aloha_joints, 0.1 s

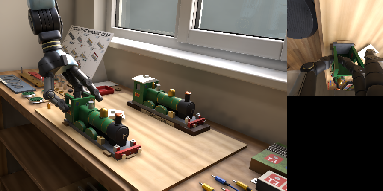R joints -27 29 3 139 -63 28 76, 469 108 78, 17 -35 -92, 96 26 8, 3, tips 0 -15 175, 30 102 174, 0 12 177, -30 98 176. Torso joints 478. Camera 260 -745 397, 47 83 -30, 88 -47 7
[-0.473, 0.500, 0.048, 2.432, -1.099, 0.482, 1.322, 0.02, 0.000, -0.015, 0.175, 0.030, 0.102, 0.174, 0.000, 0.012, 0.177, -0.030, 0.098, 0.176, 0.478]

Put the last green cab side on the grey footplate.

[-0.478, 0.508, 0.044, 2.430, -1.107, 0.484, 1.326, 0.00, 0.000, -0.002, 0.170, 0.030, 0.108, 0.171, 0.000, -0.007, 0.169, -0.030, 0.098, 0.176, 0.478]
